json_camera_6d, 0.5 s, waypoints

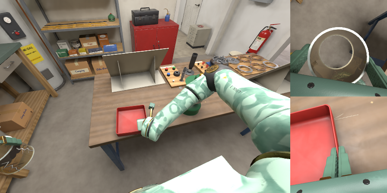R 10 134 633, -9 6 99, 99 -11 9, 3. L -506 189 382, -22 41 89, 82 -42 39, 103. Base. Head -20 47. Camera 1444, 0 -68 -73
{"right": {"position": [0.010, 0.134, 0.633], "rotation": [-0.118, -0.992, 0.047, 0.989, -0.113, 0.093], "gripper": 0.003}, "left": {"position": [-0.506, 0.189, 0.382], "rotation": [-0.536, -0.808, 0.244, 0.816, -0.423, 0.394], "gripper": 0.103}, "base": [0.000, 0.000, 0.000], "head": [-0.350, 0.822]}

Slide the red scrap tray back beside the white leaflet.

{"right": {"position": [-0.081, 0.069, 0.694], "rotation": [-0.286, -0.958, 0.020, 0.930, -0.272, 0.247], "gripper": 0.000}, "left": {"position": [-0.506, 0.189, 0.381], "rotation": [-0.535, -0.809, 0.244, 0.817, -0.422, 0.393], "gripper": 0.094}, "base": [0.000, 0.000, 0.000], "head": [-0.348, 0.823]}
